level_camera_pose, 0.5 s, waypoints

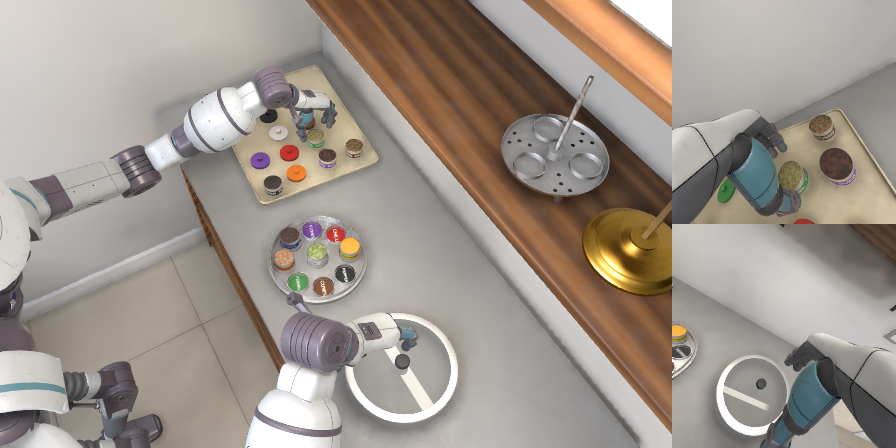R 62 1081 403, 0 100 0, 92 0 40, 119, tips 21 -14 152, 30 130 154, 6 130 155. L -64 1275 1157, 0 100 1, -76 0 -65, 68, tips 22 -13 153, 30 -102 154, 5 -102 154. Base. Camera 1353, 0 84 54, 100 0 0
R515770351500600500592500540119t500500500i500500500m500500500 L484819539500600501424500435068t500500500i500500500m500500500 B500500500

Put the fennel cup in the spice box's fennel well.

R516770351 L485826539500600501424500435040t500488500i500513500m501512500
